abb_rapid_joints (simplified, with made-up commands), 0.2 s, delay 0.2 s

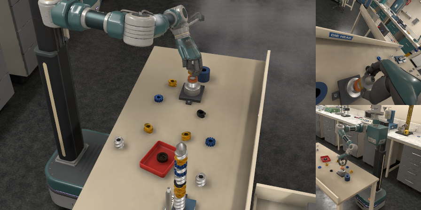R joints 94 12 -110 100 -118 96 -46, 522 22 904, 1 1 -100, 73 -68 0, 32, tips 16 23 124, 24 71 125, 6 69 125, -10 43 56, -22 42 51. Torso joints 690. Base. Camera 852 -1352 1919, -25 72 -65, 95 32 -1
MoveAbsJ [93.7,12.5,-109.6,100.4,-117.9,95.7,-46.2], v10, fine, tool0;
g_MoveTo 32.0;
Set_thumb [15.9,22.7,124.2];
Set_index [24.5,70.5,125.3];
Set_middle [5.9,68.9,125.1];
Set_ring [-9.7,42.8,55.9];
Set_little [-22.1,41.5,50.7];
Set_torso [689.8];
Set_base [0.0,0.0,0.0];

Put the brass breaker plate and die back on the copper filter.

MoveAbsJ [93.0,12.3,-110.1,100.2,-118.6,95.2,-45.9], v40, fine, tool0;
g_MoveTo 17.4;
Set_thumb [18.2,47.8,117.1];
Set_index [22.6,58.1,122.2];
Set_middle [6.2,56.8,121.1];
Set_ring [-9.8,42.9,55.8];
Set_little [-21.9,41.5,50.6];
Set_base [0.0,-0.1,0.0];
